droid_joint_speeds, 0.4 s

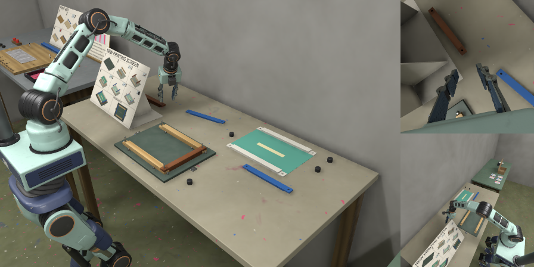R joints -17 49 -25 81 52 57 -97, 645 122 96, 11 39 -91, 93 -37 -4, 50. Torso joints 391. Base. Camera -310 -1213 879, 56 65 -52, 74 -67 -4

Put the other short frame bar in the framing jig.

[-0.17, 0.28, 0.14, -0.64, -0.24, 0.23, 0.13, 0.64, 0.001, 0.000, 0.000, 0.000]
